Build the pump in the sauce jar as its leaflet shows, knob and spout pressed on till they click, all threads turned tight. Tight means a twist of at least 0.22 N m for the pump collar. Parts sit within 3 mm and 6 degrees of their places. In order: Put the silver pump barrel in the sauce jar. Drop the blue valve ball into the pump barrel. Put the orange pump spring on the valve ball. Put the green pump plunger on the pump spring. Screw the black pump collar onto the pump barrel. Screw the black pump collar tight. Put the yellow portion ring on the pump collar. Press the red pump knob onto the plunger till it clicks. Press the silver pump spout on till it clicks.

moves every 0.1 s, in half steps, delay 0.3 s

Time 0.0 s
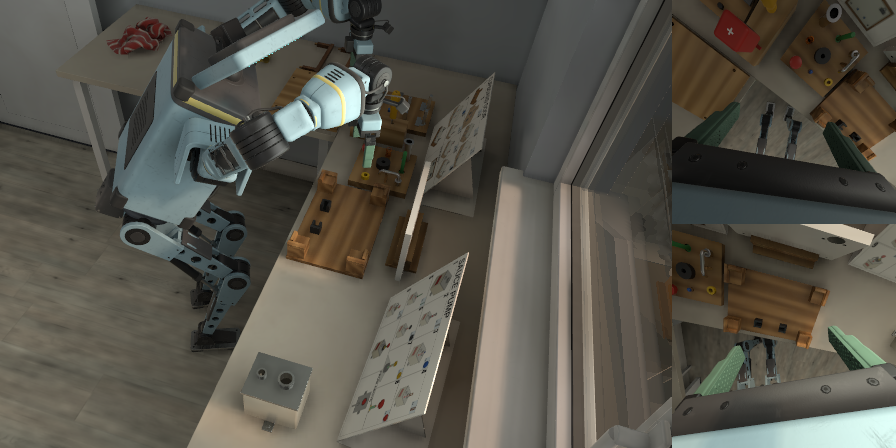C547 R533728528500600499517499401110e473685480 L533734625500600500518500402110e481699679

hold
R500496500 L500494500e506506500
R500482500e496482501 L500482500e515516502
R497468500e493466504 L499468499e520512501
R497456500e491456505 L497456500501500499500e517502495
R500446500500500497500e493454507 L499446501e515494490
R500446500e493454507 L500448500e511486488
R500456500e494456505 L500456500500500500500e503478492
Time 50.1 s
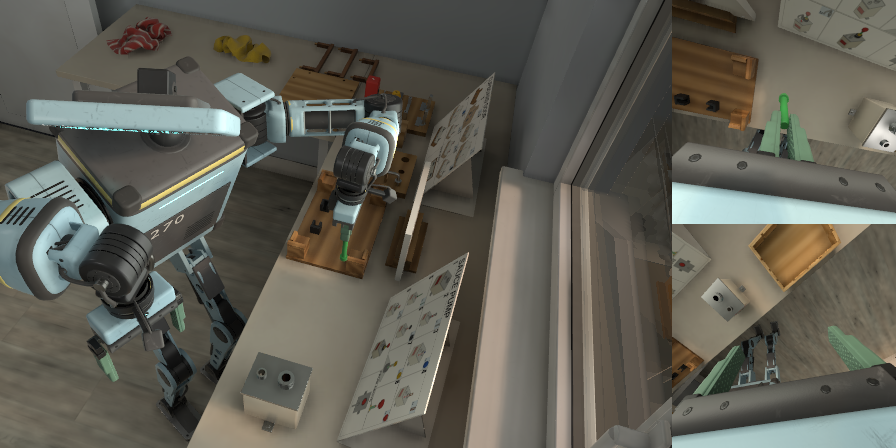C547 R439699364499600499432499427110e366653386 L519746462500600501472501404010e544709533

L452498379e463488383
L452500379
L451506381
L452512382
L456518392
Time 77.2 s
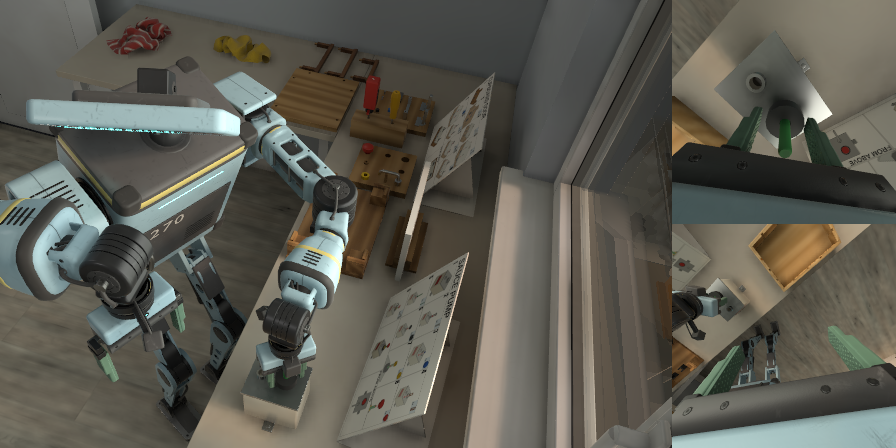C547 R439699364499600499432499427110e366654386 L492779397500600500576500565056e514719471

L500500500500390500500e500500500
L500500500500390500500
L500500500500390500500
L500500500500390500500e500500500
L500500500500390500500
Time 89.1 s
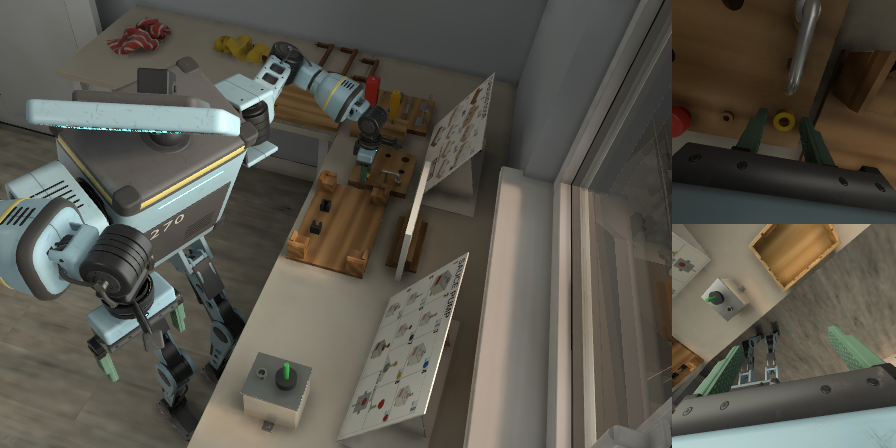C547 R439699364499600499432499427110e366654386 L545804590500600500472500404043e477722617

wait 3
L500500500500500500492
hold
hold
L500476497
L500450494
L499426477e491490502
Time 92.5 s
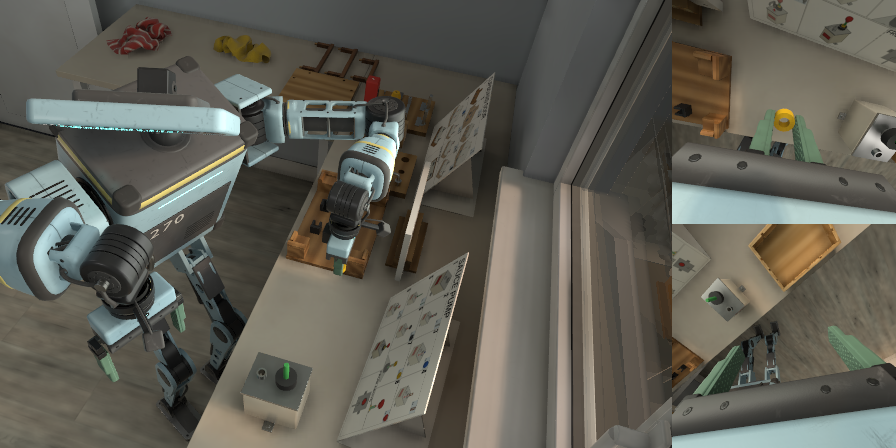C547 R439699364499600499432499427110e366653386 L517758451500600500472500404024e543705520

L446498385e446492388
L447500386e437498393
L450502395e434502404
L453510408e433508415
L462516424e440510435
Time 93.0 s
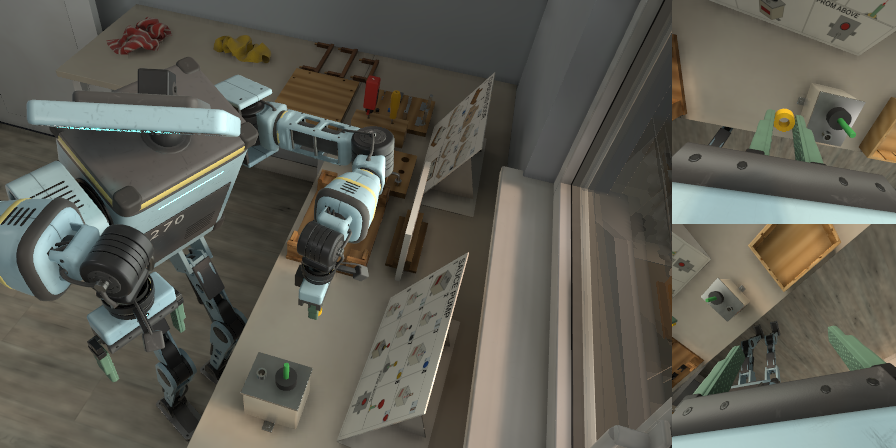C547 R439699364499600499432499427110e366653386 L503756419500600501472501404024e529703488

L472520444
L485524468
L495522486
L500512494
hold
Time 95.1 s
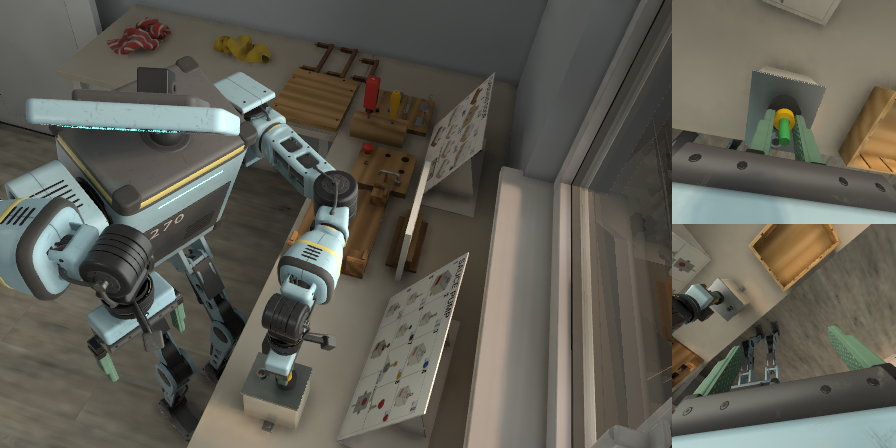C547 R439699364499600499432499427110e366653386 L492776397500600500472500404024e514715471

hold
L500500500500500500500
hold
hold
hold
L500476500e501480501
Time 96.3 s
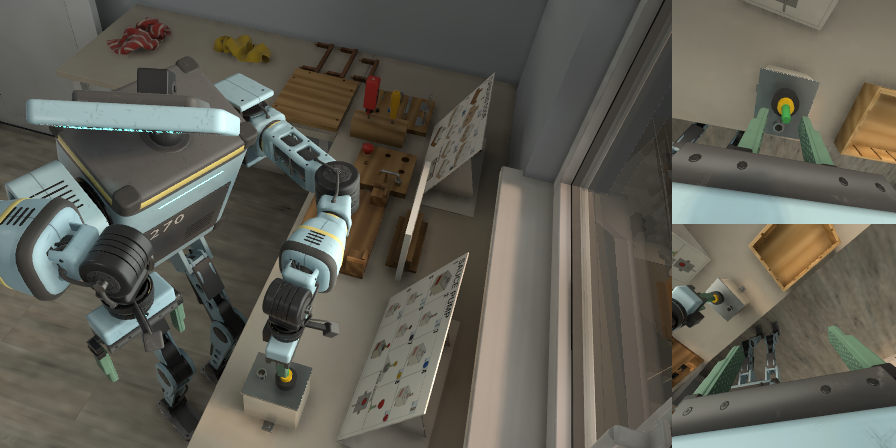C547 R439699364499600499432499427110e366653386 L493758399500600500472500404040e516705473

L534472566
L544500586
L552514604e569506596
L554520615e566506610
L554520618
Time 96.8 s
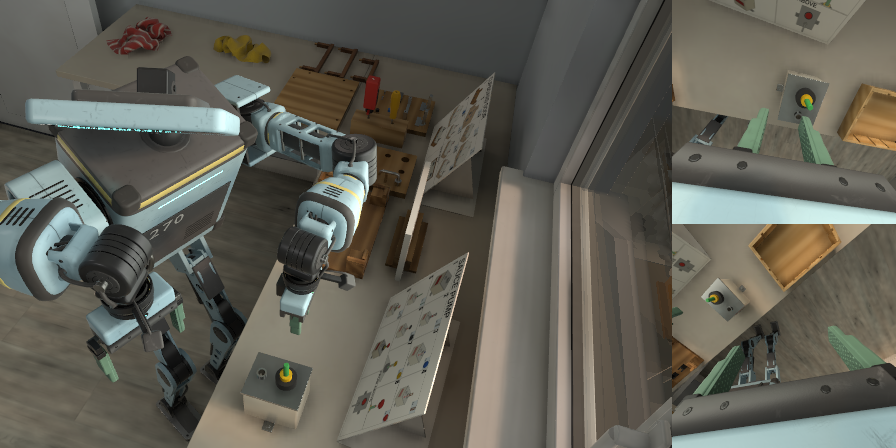C547 R439699364499600499432499427110e366653386 L501744415500600500472500404040e528698487

L552520619
L551524621503500500513
L551522621
L548520623500500500500e513516633
L545520623e500514633
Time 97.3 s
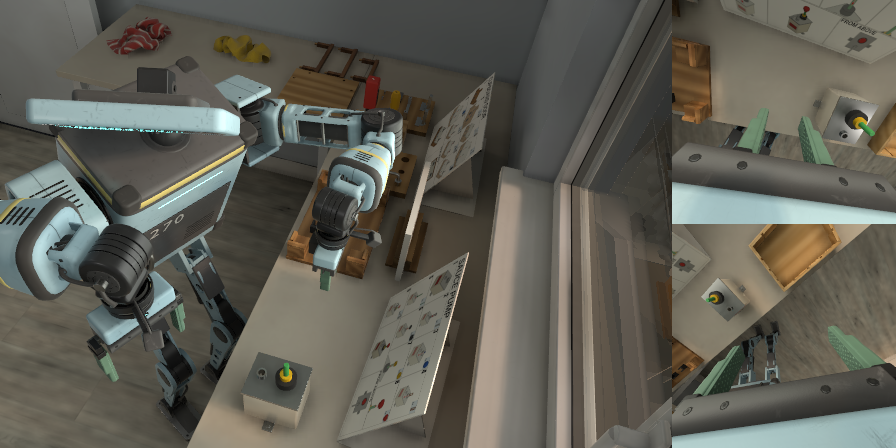C547 R439699364499600499432499427110e366654386 L517750451500600500472500404053e542702520

L542520623e489520635
L539522623e476522636
L539520623e462518632
L538520624
L536520625
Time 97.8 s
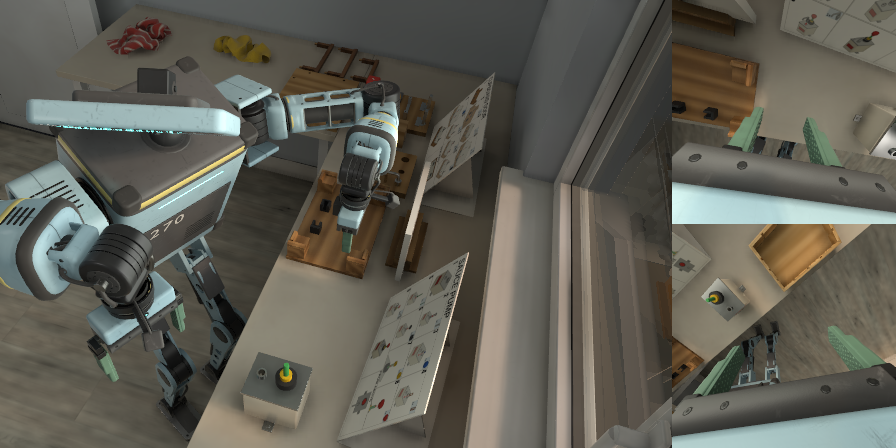C547 R439699364499600499432499427110e366654386 L529756485500600499472499404053e541707558

L535520627
L532518627
L529518626
L526520626e404520588
L524520626
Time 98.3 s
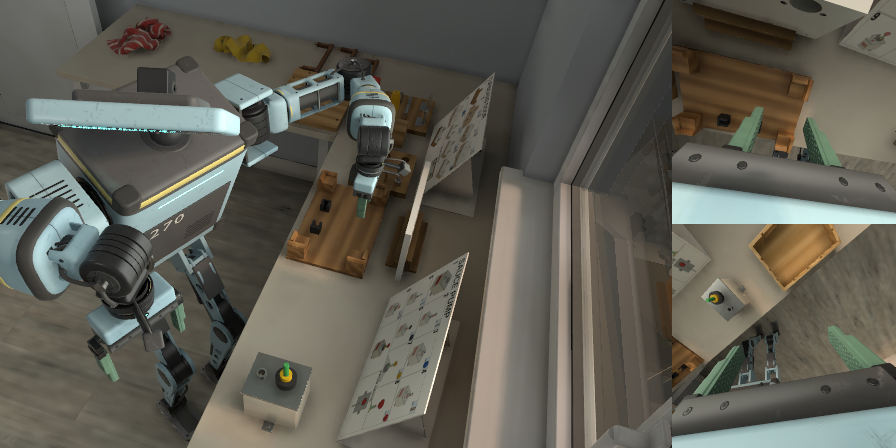C547 R439699364499600499432499427110e366653386 L538761520500600499472499404053e522713592

L522520627
L521520629
L518522629e413510537
L516526627e417514530
L514528627e432506520
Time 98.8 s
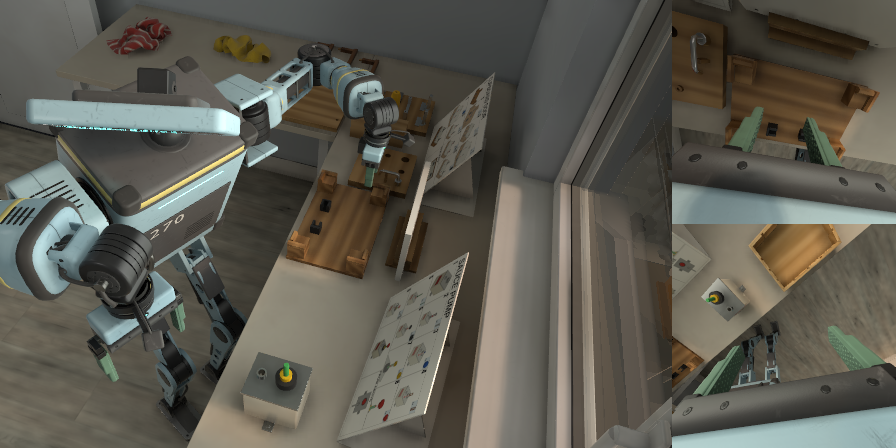C547 R439699364499600499432499427110e366654386 L544766552500600499472499404053e495716612

L511530627e441504515
L509534625e448504511
L507538625e458506507
L505540624e467506505
L503544615e483508502
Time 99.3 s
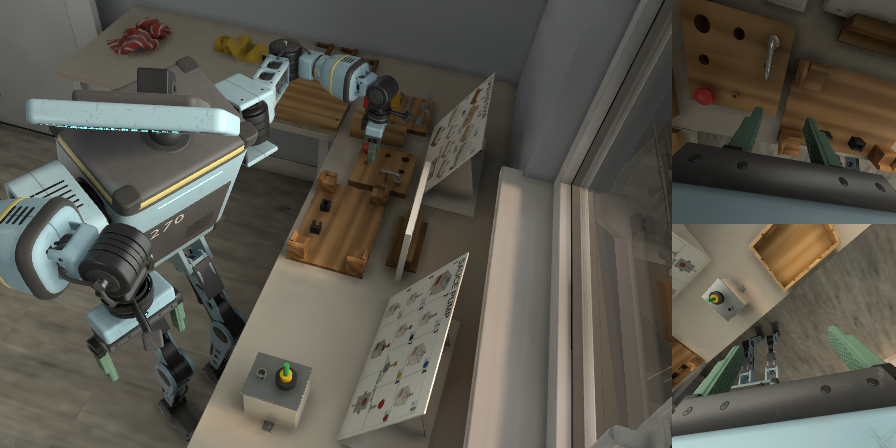C547 R439699364499600499432499427110e366654386 L548774587499600499472499404053e476719617

L502548602e487510501
L501546579
L501544558
L502536533
L502526514
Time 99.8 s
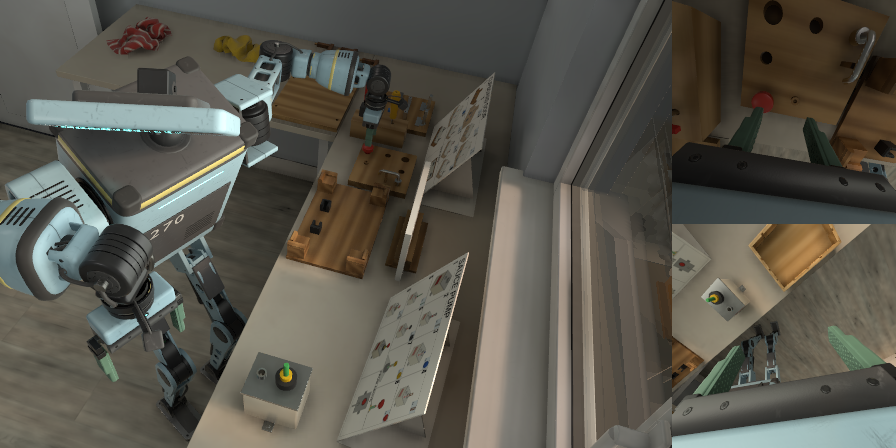C547 R439699364500600499432499427110e366653386 L548786617499600499472499404053e472721618

L501514504
L500504500
hold
hold
L500512500
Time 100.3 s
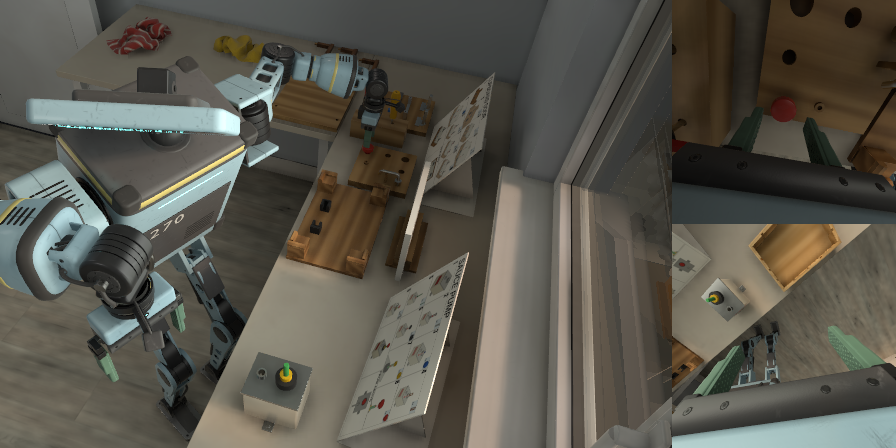C547 R439699364499600499432499427110e366653386 L548792622500600500472500404053e472723618

L500524500
L503530500
L500530500
L500524500e500516497
L500516500e499510499
L500508500e500502500
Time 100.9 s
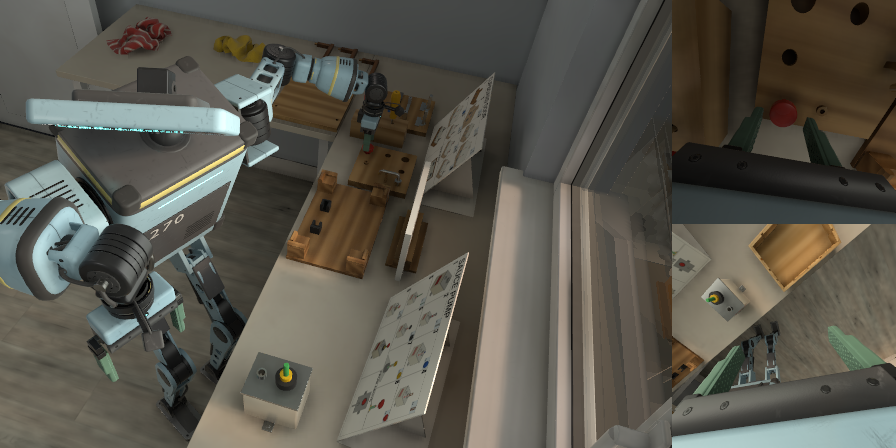C547 R439699364499600499432499427110e366653386 L548798622500600500472500404053e474724617

hold
hold
L500500500500498500460
L500498500500498500460
L500500500500500500460
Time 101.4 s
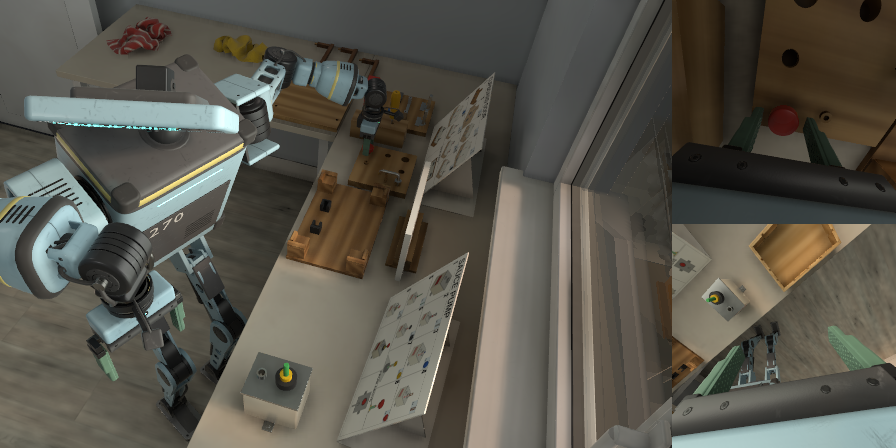C547 R439699364499600499432499427110e366653386 L548801622500600500472500404053e474725617

L500500500500500500463
hold
hold
L499478493
L500456482
L500442446e491486502
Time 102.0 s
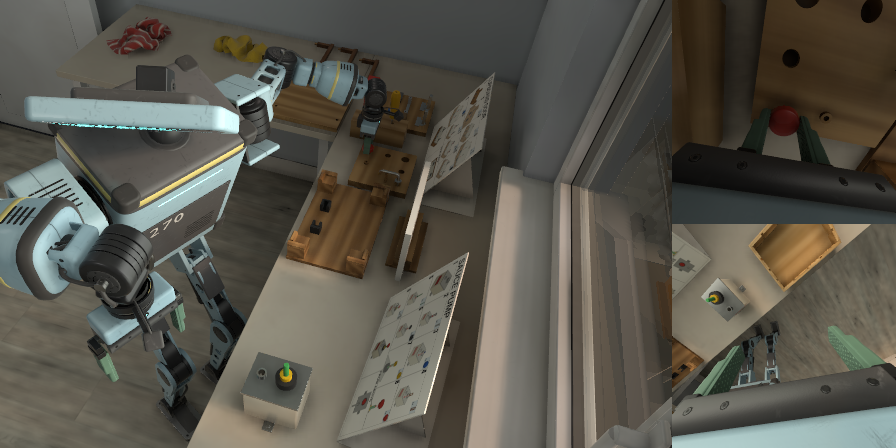C547 R439699364499600499432499427110e366653386 L548801622500600500473500404035e474725617

L501438411e496488501
L500442391e506486500
L499448381e517490498
L498456377e529492496
L495462374e536492495
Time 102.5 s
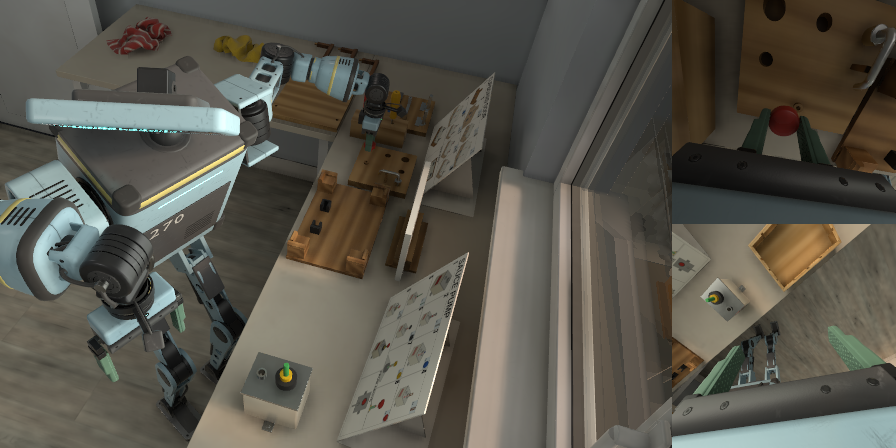C547 R439699364499600499432499427110e366654386 L548786604500600500473500404035e473721618

L492466373e546494491
L488470372e559498485
L488472372e568498480
L486474373e578492474
L482478371e589492461
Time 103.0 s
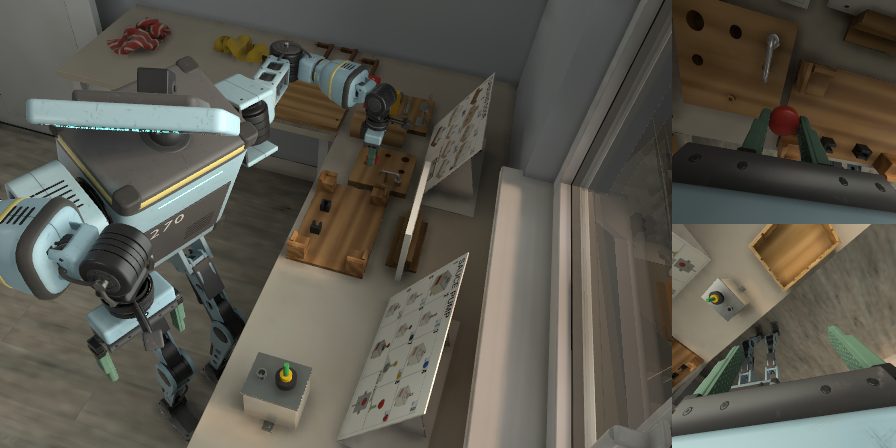C547 R439699364499600499432499427110e366654386 L546776573500600500473500404035e484720616

L481480370
L478482373
L478478373
L475480375
L471480374
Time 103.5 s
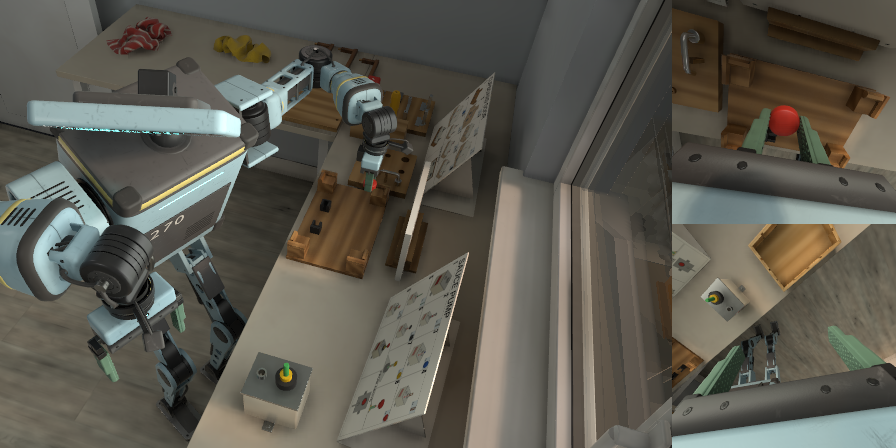C547 R439699364499600499432499427110e366654386 L542770537500600500473500404035e509717604

L471480374e589474392
L469482375e578468383
L467480375
L462482376
L462478376
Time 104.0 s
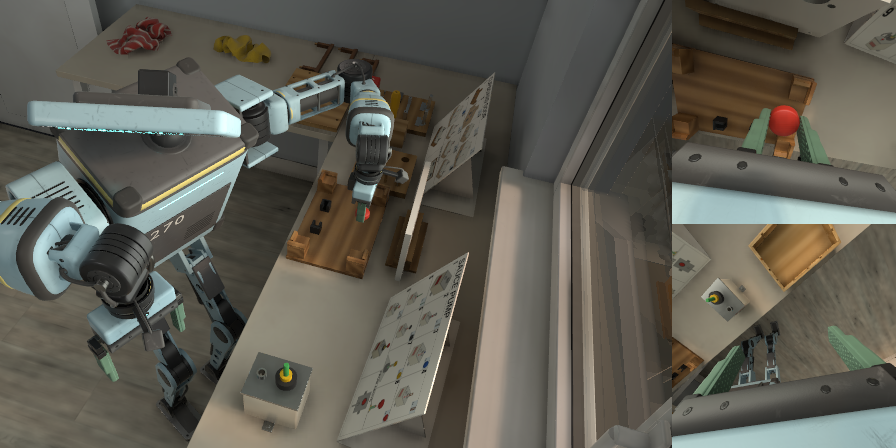C547 R439699364499600499432499427110e366654386 L534764502500600500473500404035e534710576

L459480379
L456480378e514476368
L455482377500502500500e501476365
L455482377e490482368
L452486379e478488370
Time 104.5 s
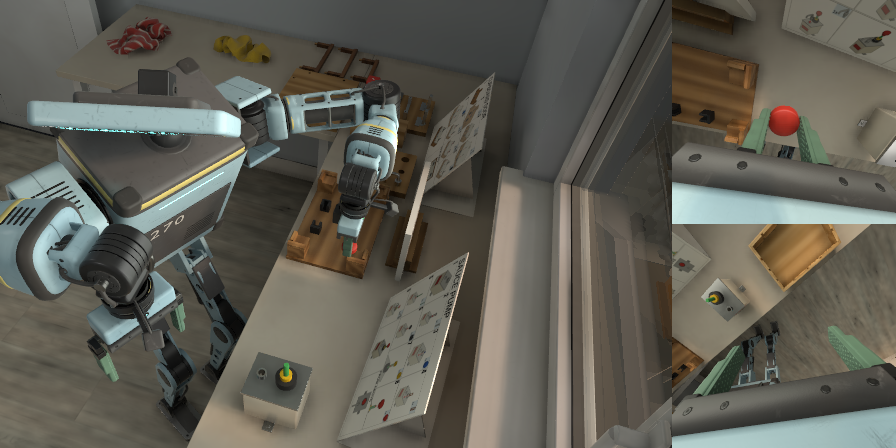C547 R439699364499600499432499427110e366654386 L523759468500600500473500404035e544704539

L451488381e468488376
L449488379e458492380
L446492379e448496383
L446496382e437498387
L449500391e434502401
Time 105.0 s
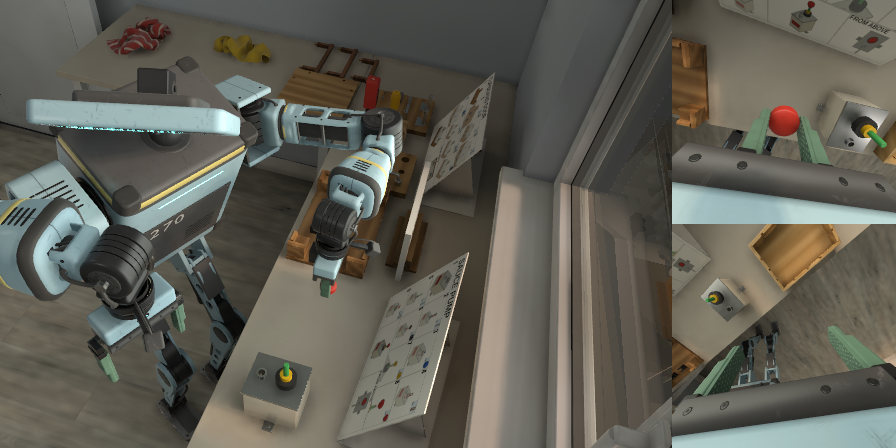C547 R439699364499600499432499427110e366653386 L510755434500600501472501404035e537700503

L452504401497500500500e430506409
L461512417e438510430
L471518437
L484522464
L494522484
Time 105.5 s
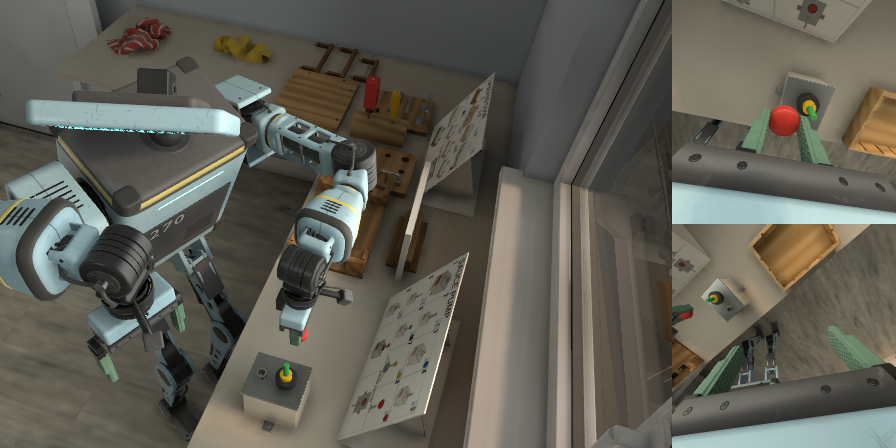C547 R439699364499600499432499427110e366654386 L494755402500600501473501404035e518701476

L500514494
hold
hold
hold
L500502500
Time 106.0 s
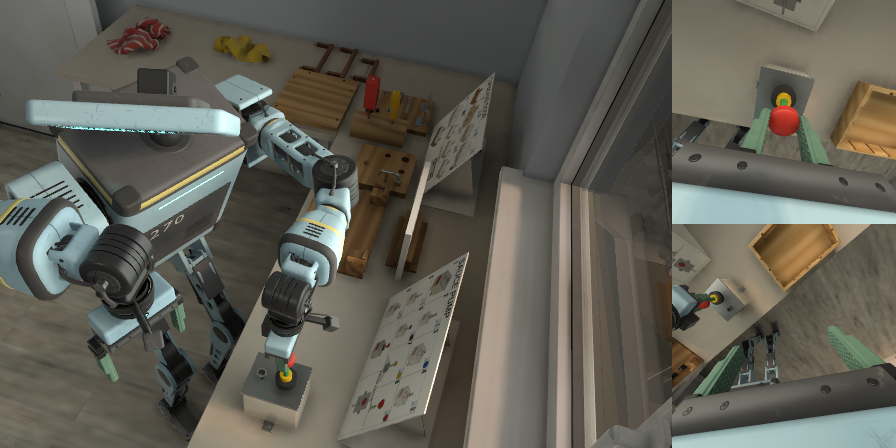C547 R439699364499600499432499427110e366654386 L492759397500600500472500404035e514704471

L500504500
L500510500
L499514501
L499516501
L500518500
L500518500
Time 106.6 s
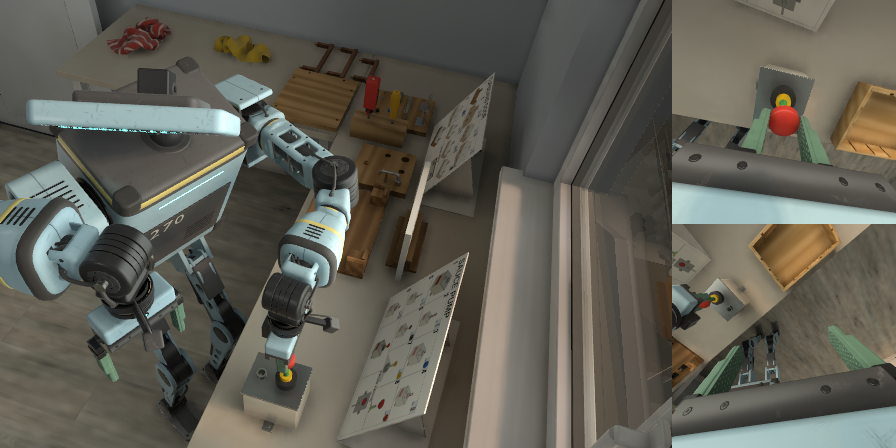C547 R439699364499600499432499427110e366654386 L492761397500600500472500404035e514705471

L500518500
L500524500
L500532500
hold
hold
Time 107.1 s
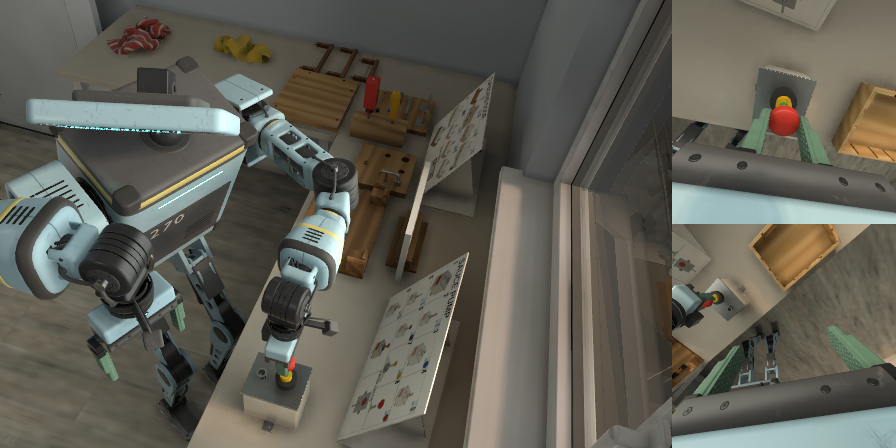C547 R439699364499600499432499427110e366654386 L492763397501600499473500404035e514706471

L500530500
hold
L500528500
L500516500
L500504500
L500500500
L500500500501500501517
hold
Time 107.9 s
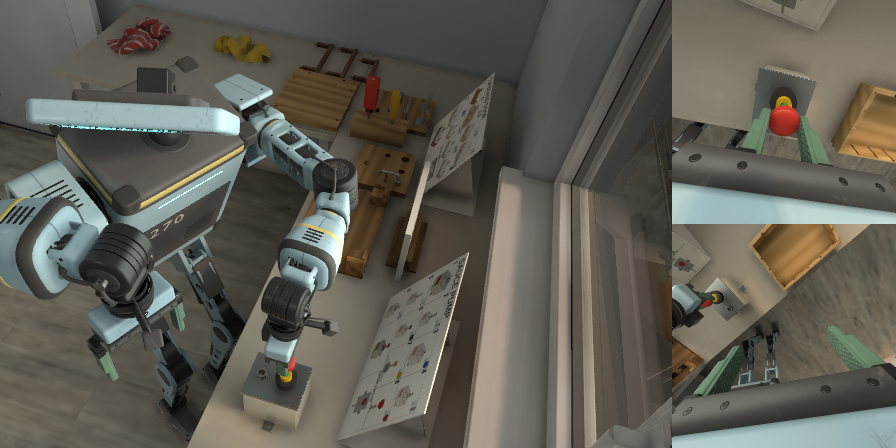C547 R439699364499600499432499427110e366654386 L492763397500600500472500404035e514707471

hold
hold
hold
hold
L500478500
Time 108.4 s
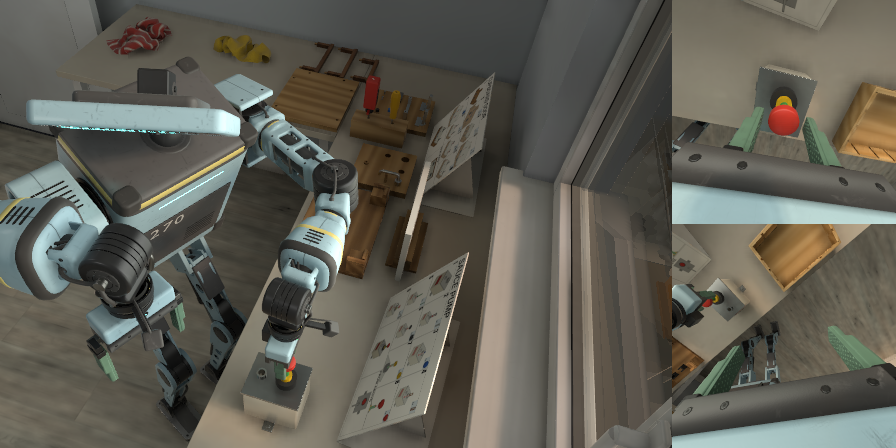C547 R439699364499600499432499427110e366654386 L492763397500600500472500404052e514707471

L501450504e500466506
L506420516
L515408532
L524430551
L533462570500500500500
L541492592e567490582
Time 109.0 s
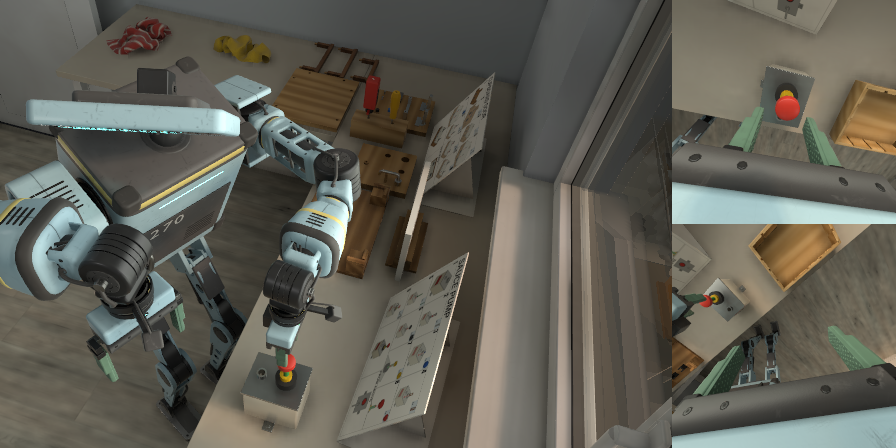C547 R439699364499600499432499427110e366654386 L493748401500600500473500404052e516698475

L547512608e573500601
L551522618e569510608
L551524621e560514613
L551522621e549514619
L549524619503500500476
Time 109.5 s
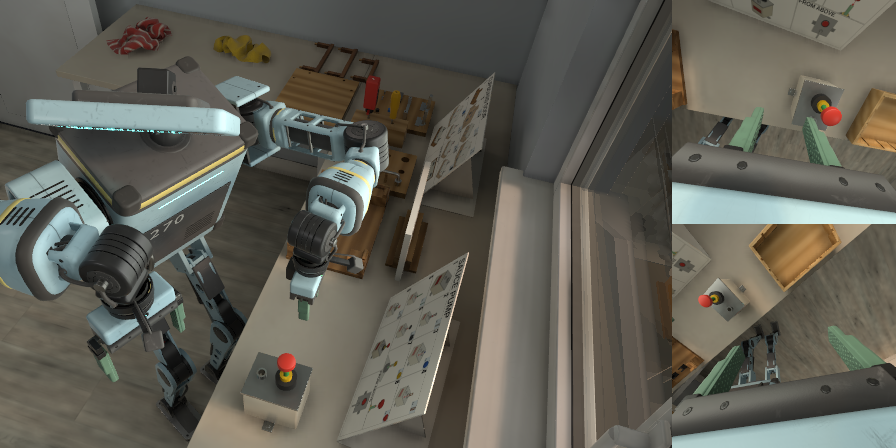C547 R439699364499600499432499427110e366654386 L505745427500600499473500404052e534696498

L548522621
L548524621
L548524621
L546522622500500500500e492518636
L546522622
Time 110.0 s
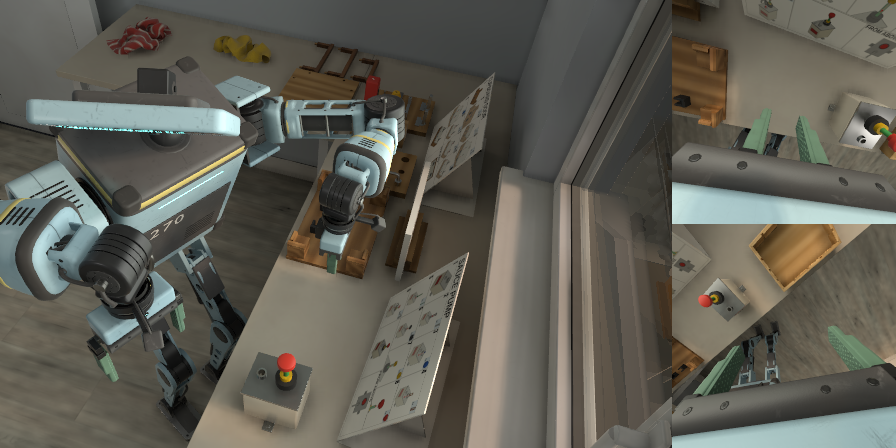C547 R439699364499600499432499427110e366654386 L519751460500600500472500404028e544702533

L546520622
L546522622
L547522619
L547522619
L548520621
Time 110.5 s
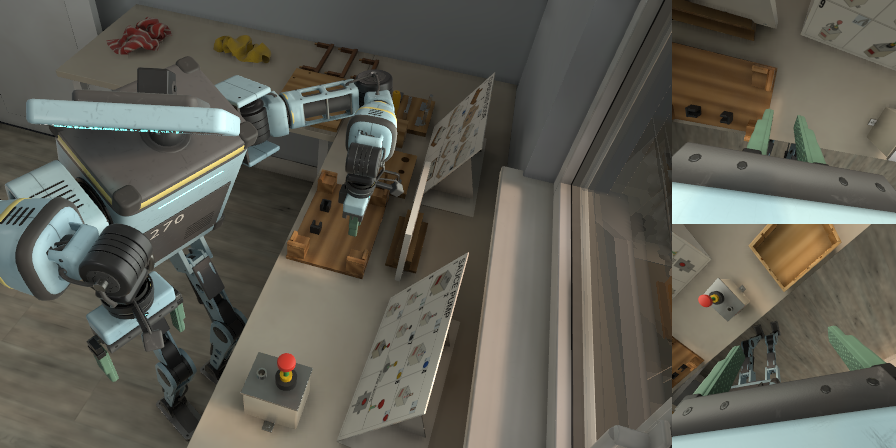C547 R439699364499600499432499427110e366654386 L533758497500600499472499404028e537709571

L548522621
L549524619
L550526616e428518564
L550528616e432520553
L550532616e438516542
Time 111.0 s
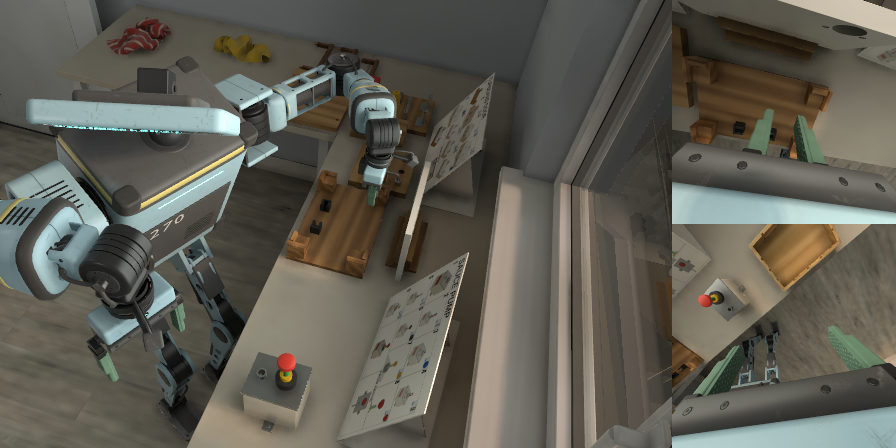C547 R439699364499600499432499427110e366654386 L546764530500600500472499404028e516714599

L551534615e448510532
L550540614
L551544609501502499500
L549550604
L546548591e494504502
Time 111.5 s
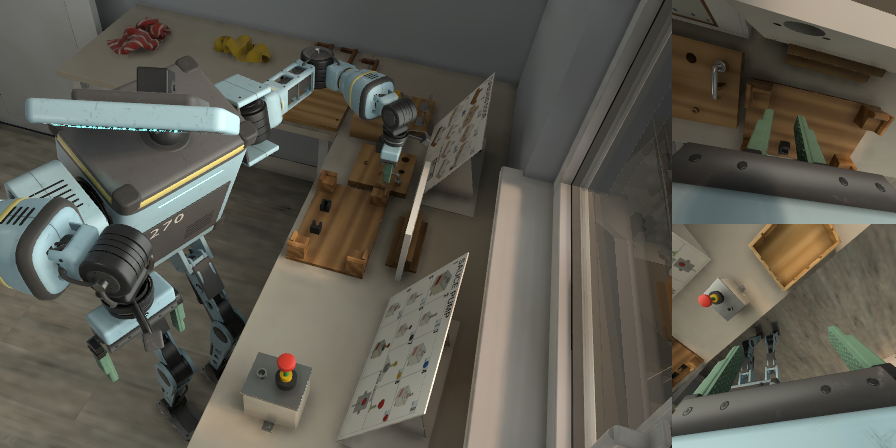C547 R439698364500600499432499427110e366653386 L559772559500600499472499404028e500718609

L535546570e501506499
L528544550e507504496
L520536528
L509526513
L501514504
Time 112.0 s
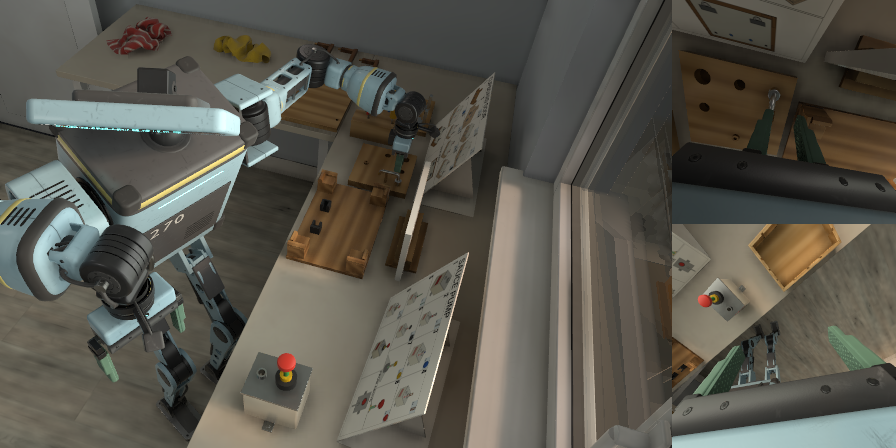C547 R439699364499600499432499427110e366653386 L570785582500600500472500404028e499719610

L500504500
hold
hold
L501514499
L500530500
L500538500500498500500
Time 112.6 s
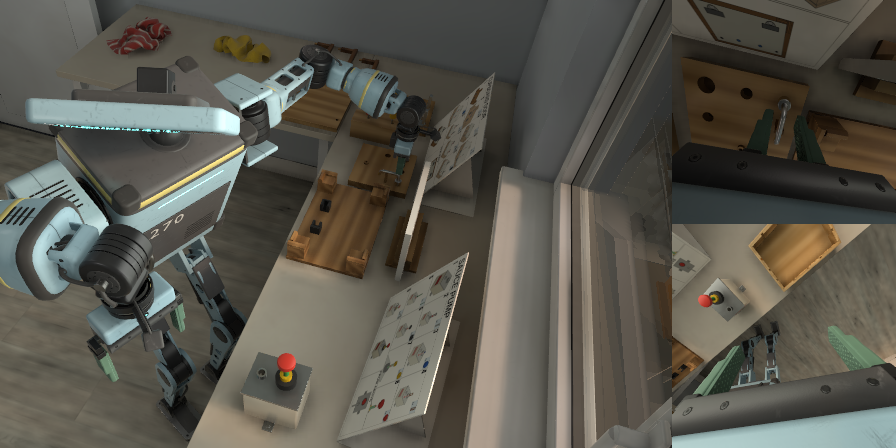C547 R439699364499600499432499427110e366653386 L571789584500600500472500404028e499718610

L499538499
L499530499
L500520500
L500510500
hold
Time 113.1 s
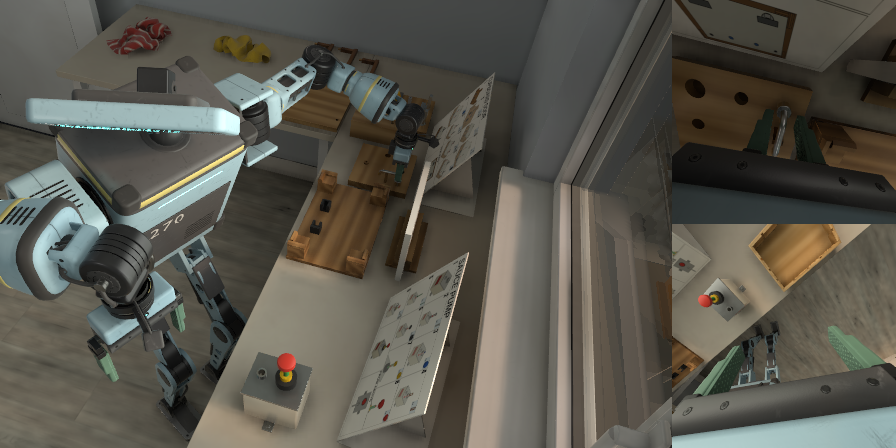C547 R439699364499600499432499427110e366653386 L570797584500600500472500404028e502718608

L500500500
L500500500500500500472
hold
hold
hold
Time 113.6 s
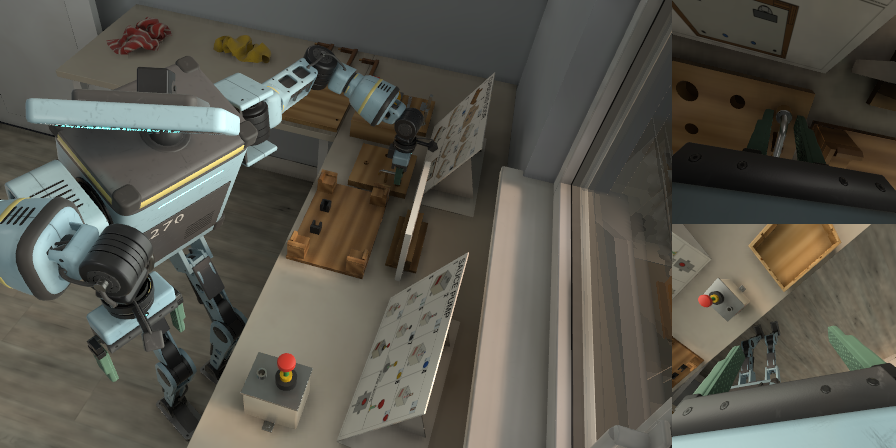C547 R439699364499600499432499427110e366653386 L571799584500600500472500404021e502718608

hold
hold
L500478500
L499452499e485504508
L495428491e480504510
L489410478e485498508
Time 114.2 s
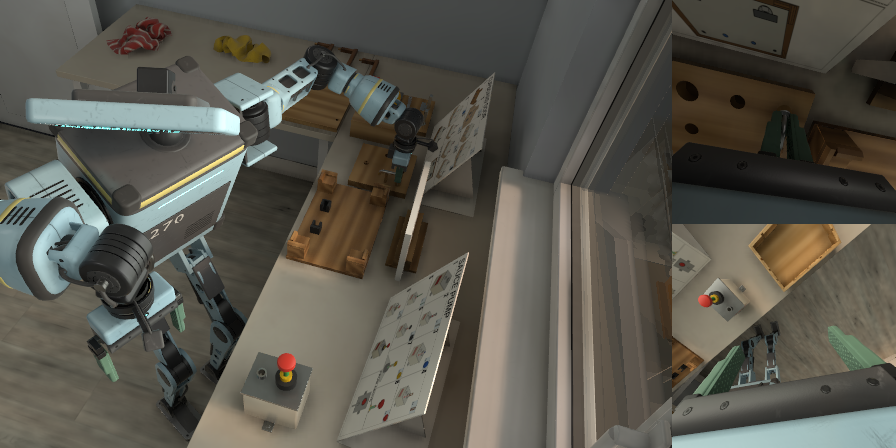C547 R439699364499600499432499427110e366653386 L571797584500600500472500404009e501718609

L479404452e487498506
L468410427
L460426407
L454444394
L450468386
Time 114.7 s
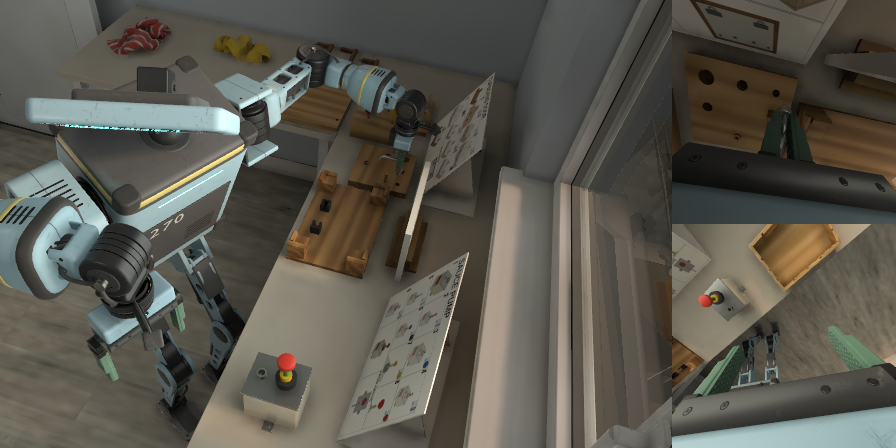C547 R439699364499600499432499427110e366654386 L566774574501600500473501404009e498718610

L448484381e543496476
L451492378e554498468
L451494378e562494458
L449494379
L449496379
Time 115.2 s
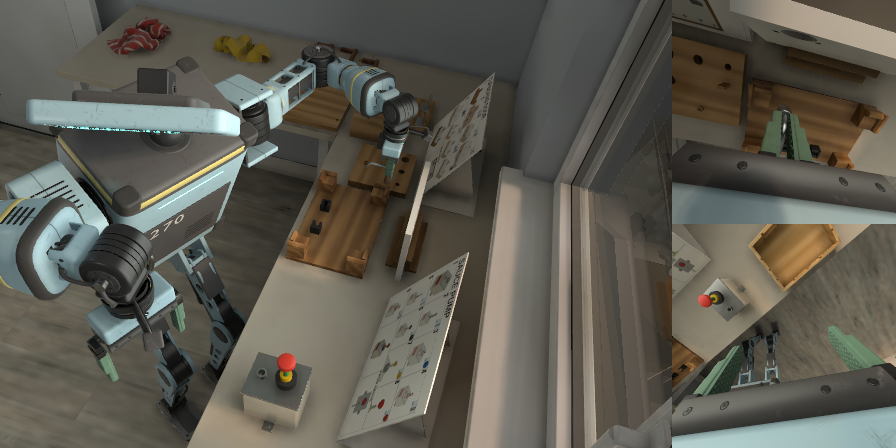C547 R439699364499600499432499427110e366654386 L554765546501600501473501404009e508716605

L451494378
L449494379
L449492379e574482400
L449492379e568478387
L448492381e558482382
